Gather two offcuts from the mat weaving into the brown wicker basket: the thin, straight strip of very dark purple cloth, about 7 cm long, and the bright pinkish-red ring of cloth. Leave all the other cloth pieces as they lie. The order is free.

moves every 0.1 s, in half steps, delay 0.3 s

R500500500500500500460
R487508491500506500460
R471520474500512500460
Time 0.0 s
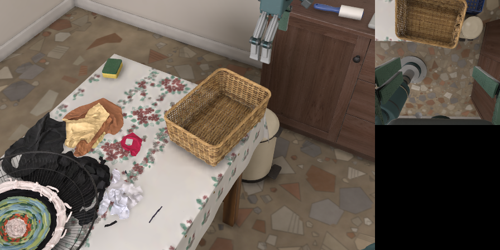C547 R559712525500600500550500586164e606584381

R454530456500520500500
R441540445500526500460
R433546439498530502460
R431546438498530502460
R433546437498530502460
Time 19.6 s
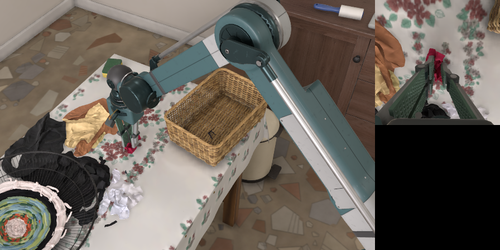C547 R441810516500600500584500445013e530635434

hold
hold
R500478500
R500450500
R502426500
R500422500
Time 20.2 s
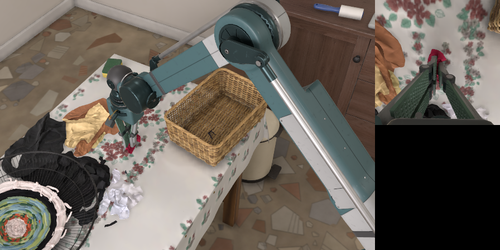C547 R441810516500600500584500445003e529635434

R500446500
hold
hold
hold
R500500500
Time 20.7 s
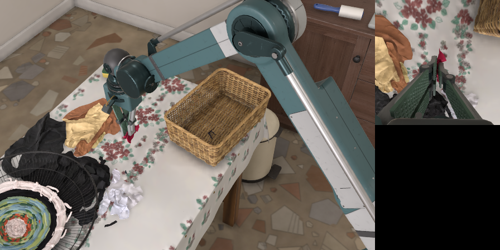C547 R441793516500600500584500445003e535627429

hold
R500496500
R500472500
R500444500
R500418500
R504406502
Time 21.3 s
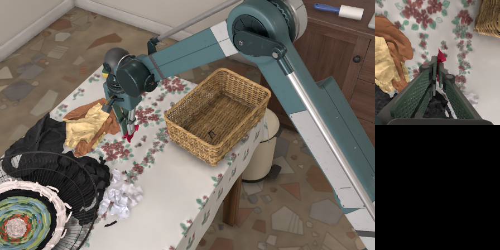C547 R441792516500600500584500445003e535627429

R522404505
R543412512
R567428520
R583444526
R594458529
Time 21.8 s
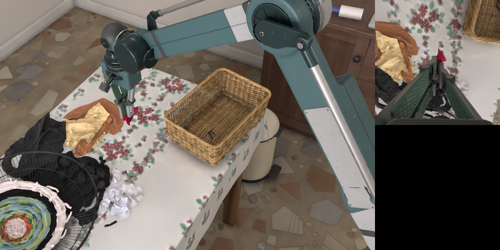C547 R444768517500600500584500445003e543617423

R596468529
R598478531
R602486531
R602494531
R602502531
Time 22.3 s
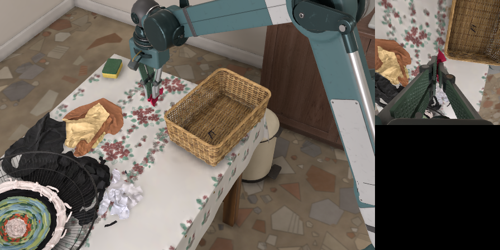C547 R468755524499600500584501445003e559606418

R600512533
R600522531
R596536529
R592546529
R584558528
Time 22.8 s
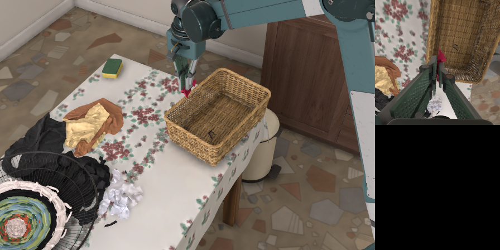C547 R496756533498600500584501445003e572602418

R575570524
R565582521
R555590517
R539596514
R529598511
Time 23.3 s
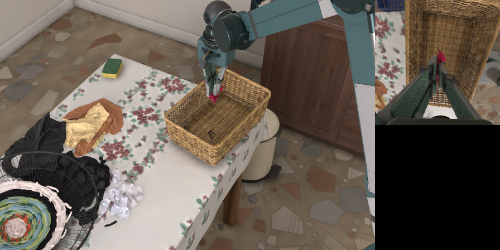C547 R519771540498600500584501445003e578604426

R518592505
R510580503
R504560502
R502540500498500498540
R502518498498500498540
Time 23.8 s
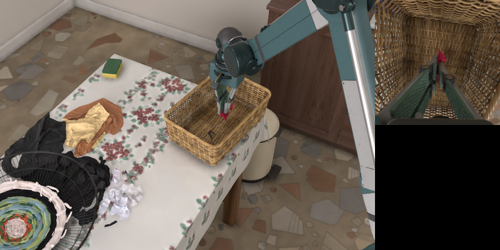C547 R528797543499600501584501445003e575614441

R500504502500500500540
R500498500500500500540
R500500500500500500540
R500500500500500500540
R500500500500500500523
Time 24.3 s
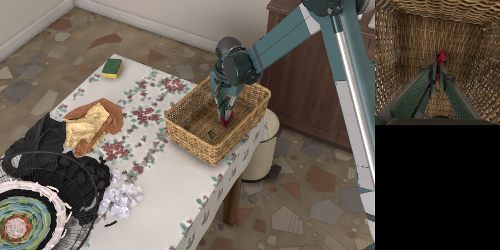C547 R528805543500600500584500445012e573619446

hold
hold
hold
hold
hold
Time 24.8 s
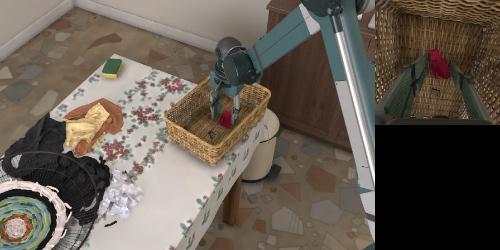C547 R528805543500600500584500445064e573619446

R500474500
R500444500
R500420498
R500410500
R500404498
R496404496
R489404491
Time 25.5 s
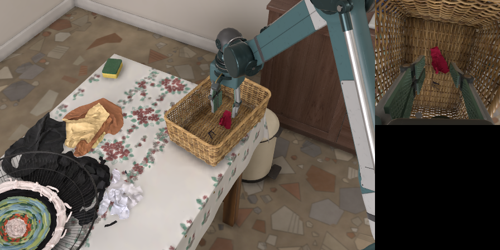C547 R528794543500600500584500445064e575613440

R485404483
R479408475
R474412471
R475428473
R479446477
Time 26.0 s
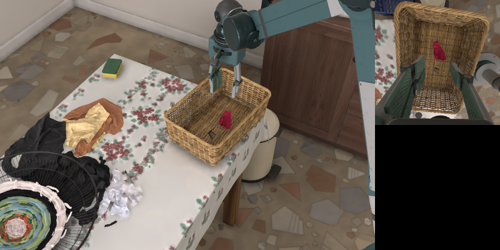C547 R526767541500600500584500445064e582602425

R487472487
hold
hold
R500500500
hold
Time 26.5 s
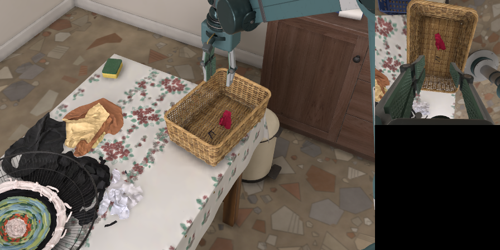C547 R521749534500600500584500445064e585596413

hold
hold
hold
hold
hold
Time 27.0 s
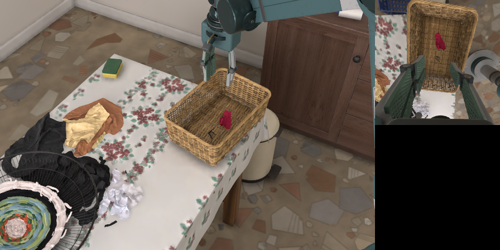C547 R521749534500600500584500445064e585596413

hold
hold
hold
hold
hold
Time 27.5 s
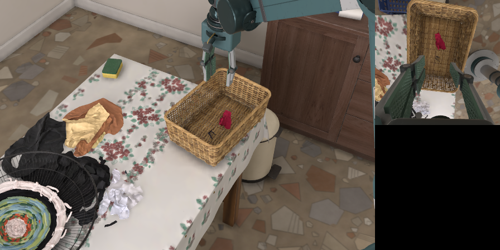C547 R521749534500600500584500445064e585596413

done
